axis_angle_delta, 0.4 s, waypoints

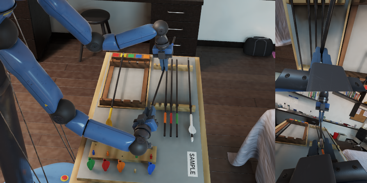R 589 -44 175, 15 99 0, 88 -14 45, 19. L 642 299 174, 15 -2 -99, -98 15 -15, 8. Base. Camera 626 -1285 1229, -6 79 -61, 100 9 1

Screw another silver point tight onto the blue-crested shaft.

right position: 0.0 0.0 0.1; rotation: -0.16 -0.99 0.00 32.8; gripper: 0.0
left position: 0.0 0.0 0.0; rotation: 0.17 0.17 0.97 0.1; gripper: 0.0
base: 0.0 0.0 0.0
